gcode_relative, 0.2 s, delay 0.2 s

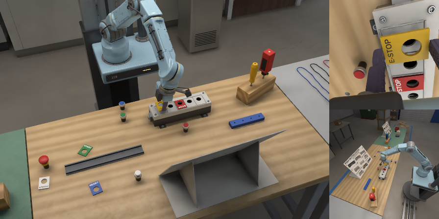R 633 78 100, 0 -18 -98, -100 0 0, 53. Base. Camera 1671 -256 1170, -67 22 -70, 33 95 -2

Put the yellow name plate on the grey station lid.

G91 G1 X-0.3 Y0.3 Z-0.8 A0.0 B0.0 C0.0 S43.3
